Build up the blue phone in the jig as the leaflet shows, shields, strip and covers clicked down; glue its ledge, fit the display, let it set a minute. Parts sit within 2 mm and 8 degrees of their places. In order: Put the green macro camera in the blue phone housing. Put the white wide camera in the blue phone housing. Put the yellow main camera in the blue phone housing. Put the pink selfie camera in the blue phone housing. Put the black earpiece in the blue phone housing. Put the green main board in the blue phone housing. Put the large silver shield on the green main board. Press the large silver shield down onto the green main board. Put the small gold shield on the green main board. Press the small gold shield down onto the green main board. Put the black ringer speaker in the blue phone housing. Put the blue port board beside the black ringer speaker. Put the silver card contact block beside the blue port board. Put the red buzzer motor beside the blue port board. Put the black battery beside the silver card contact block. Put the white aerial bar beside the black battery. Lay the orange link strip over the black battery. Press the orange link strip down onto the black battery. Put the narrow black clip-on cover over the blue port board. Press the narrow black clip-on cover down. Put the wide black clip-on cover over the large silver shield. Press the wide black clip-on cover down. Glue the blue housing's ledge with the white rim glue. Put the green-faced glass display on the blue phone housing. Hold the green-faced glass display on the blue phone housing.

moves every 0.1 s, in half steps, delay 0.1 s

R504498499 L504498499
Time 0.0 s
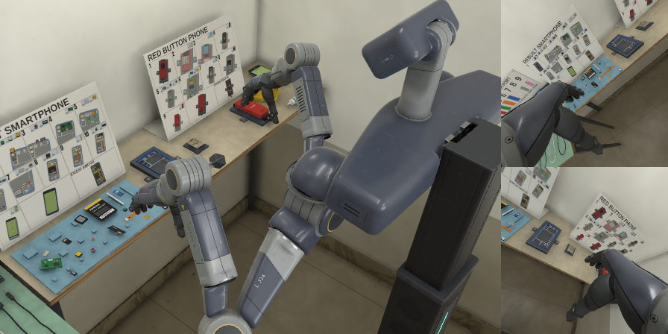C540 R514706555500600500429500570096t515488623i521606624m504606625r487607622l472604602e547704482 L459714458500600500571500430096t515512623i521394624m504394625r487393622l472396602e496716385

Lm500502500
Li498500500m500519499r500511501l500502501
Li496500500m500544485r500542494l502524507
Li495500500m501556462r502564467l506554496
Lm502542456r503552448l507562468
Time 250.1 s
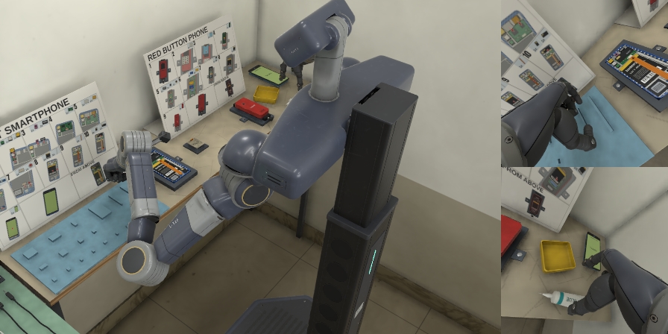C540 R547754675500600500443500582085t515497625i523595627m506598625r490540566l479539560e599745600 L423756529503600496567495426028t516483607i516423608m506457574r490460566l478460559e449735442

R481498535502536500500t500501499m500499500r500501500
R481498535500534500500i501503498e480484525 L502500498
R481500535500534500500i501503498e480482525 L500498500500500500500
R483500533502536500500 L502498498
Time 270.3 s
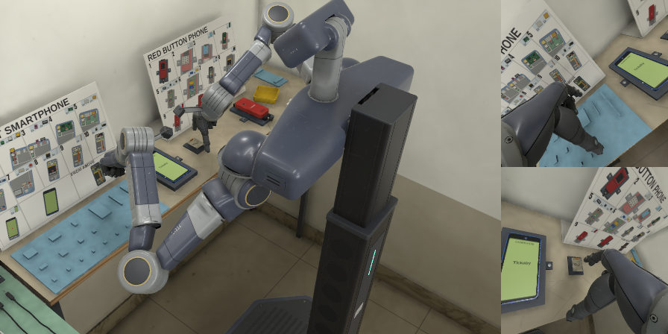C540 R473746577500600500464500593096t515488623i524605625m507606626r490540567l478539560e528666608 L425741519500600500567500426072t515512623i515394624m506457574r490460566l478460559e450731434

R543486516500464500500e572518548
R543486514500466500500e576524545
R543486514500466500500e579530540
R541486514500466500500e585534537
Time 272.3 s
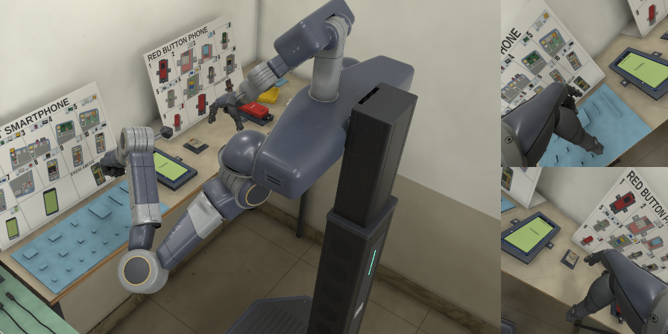C540 R491740583500600500421500561096t515488623i524605625m507606626r490540567l478539560e564679626 L425741519500600500567500426072t515512623i515394624m506457574r490460566l478460559e450731433

hold
hold
hold
hold
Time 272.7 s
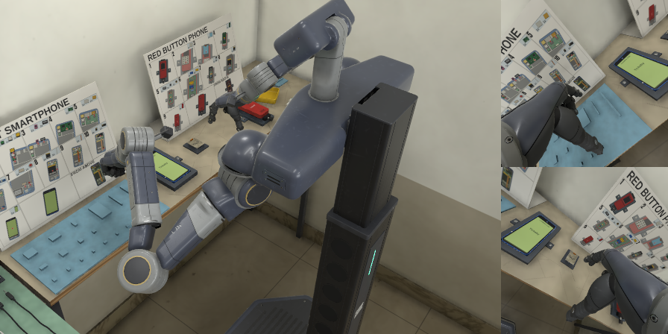C540 R491740583500600500421500561096t515488623i524605625m507606626r490540567l478539560e564679626 L425741519500600500567500426072t515512623i515394624m506457574r490460566l478460559e450731433

hold
hold
hold
hold
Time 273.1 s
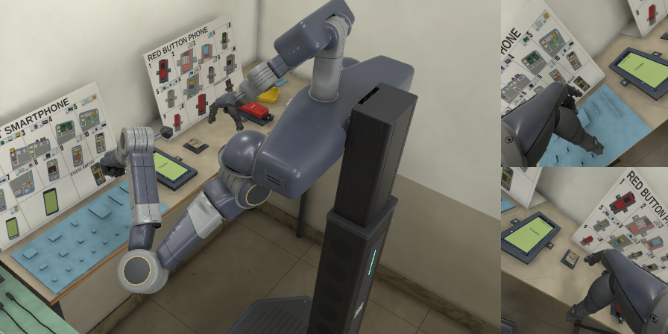C540 R491740583500600500421500561096t515488623i524605625m507606626r490540567l478539560e564679626 L425741519500600500567500426072t515512623i515394624m506457574r490460566l478460559e450731433

hold
hold
hold
hold
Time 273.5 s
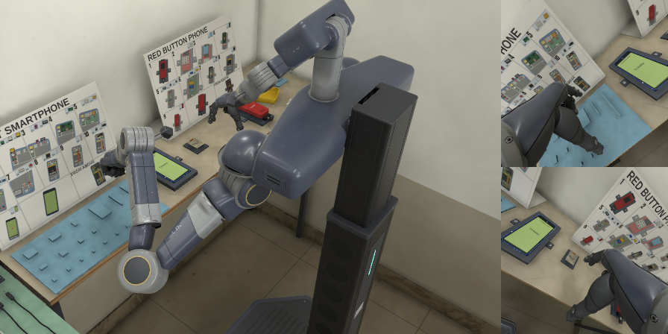C540 R491740583500600500421500561096t515488623i524605625m507606626r490540567l478539560e564679626 L425741519500600500567500426072t515512623i515394624m506457574r490460566l478460559e450731433

hold
hold
hold
hold
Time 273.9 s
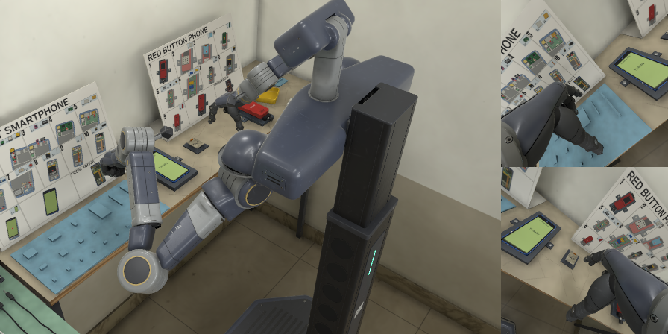C540 R491740583500600500421500561096t515488623i524605625m507606626r490540567l478539560e564679626 L425741519500600500567500426072t515512623i515394624m506457574r490460566l478460559e450731433

hold
hold
hold
hold
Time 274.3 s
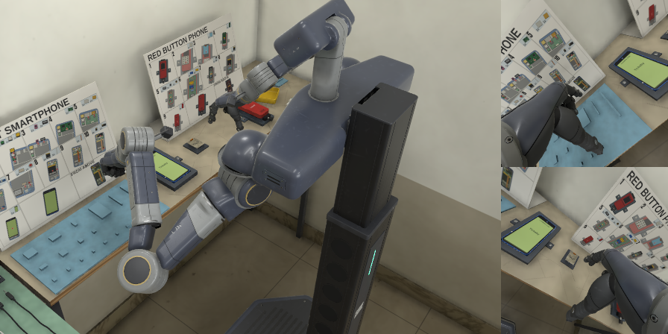C540 R491740583500600500421500561096t515488623i524605625m507606626r490540567l478539560e564679626 L425741519500600500567500426072t515512623i515394624m506457574r490460566l478460559e450731433

hold
hold
hold
hold
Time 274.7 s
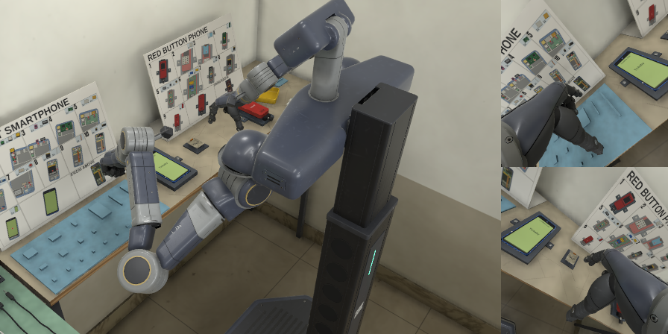C540 R491740583500600500421500561096t515488623i524605625m507606626r490540567l478539560e564679626 L425741519500600500567500426072t515512623i515394624m506457574r490460566l478460559e450731433

hold
hold
hold
hold
